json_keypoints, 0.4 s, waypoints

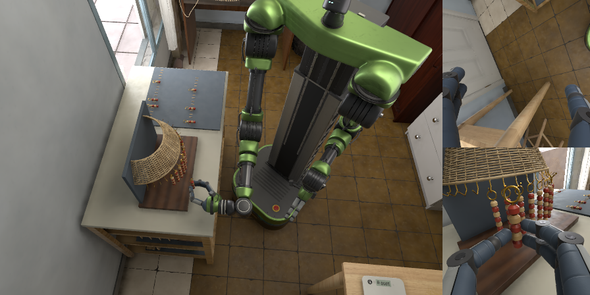R 576 -113 138, 1 -99 -10, -100 -1 -4, 11, tips 0 -14 144, 12 14 146, -12 14 147. L 301 254 21, 52 7 -85, -84 -12 -53, 126, tips 0 75 145, 12 -74 147, -12 -74 146. Base. Camera 856 325 1340, -36 -35 -86, -70 71 0
{"right": {"points": [574.6, 6.5, 150.6, 592.1, -112.7, 139.0, 560.7, -113.0, 137.9], "thumb": [0.0, -14.3, 144.4], "index": [11.5, 14.1, 146.1], "middle": [-11.5, 14.4, 146.6]}, "left": {"points": [238.4, 245.4, 122.9, 239.5, 245.4, -17.6, 362.6, 262.3, 59.4], "thumb": [0.0, 75.2, 145.4], "index": [11.5, -74.0, 146.6], "middle": [-11.5, -73.9, 146.4]}, "base": [0.0, 0.0, 0.000]}

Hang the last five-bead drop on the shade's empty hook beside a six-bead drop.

{"right": {"points": [573.4, 5.7, 151.2, 589.4, -113.5, 139.5, 561.0, -113.8, 138.4], "thumb": [0.0, -12.9, 143.9], "index": [11.5, 11.9, 145.2], "middle": [-11.5, 13.2, 146.3]}, "left": {"points": [237.4, 244.6, 123.3, 238.9, 245.0, -17.2, 361.7, 261.7, 60.1]}, "base": [27.9, 24.1, 0.000]}
